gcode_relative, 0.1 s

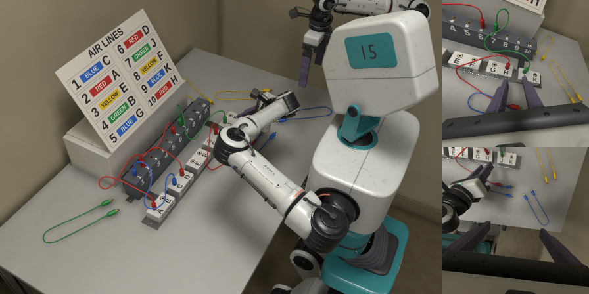R 306 -316 304, 0 0 -100, 0 -100 0, 128. L 485 -167 111, 68 -11 -72, 23 -90 36, 35. Base. Camera -19 857 1173, 34 -60 -72, -87 -50 1

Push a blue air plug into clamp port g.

T2 G91 G1 X-6.4 Y-4.5 Z-1.8 A-6.3 B2.3 C3.7 S35.5
